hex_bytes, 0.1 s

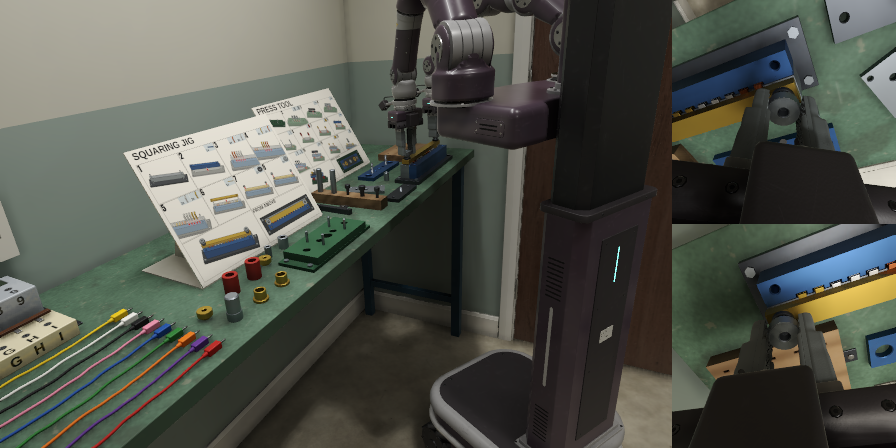R 316 346 1637, 0 100 0, -64 0 -77, 25. L 187 347 1421, 1 100 -1, -88 1 -47, 26. Base. Camera 1263, -3 37 93, 100 8 0

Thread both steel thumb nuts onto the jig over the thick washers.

8008008008008008009D08008008008008008009D0800800800
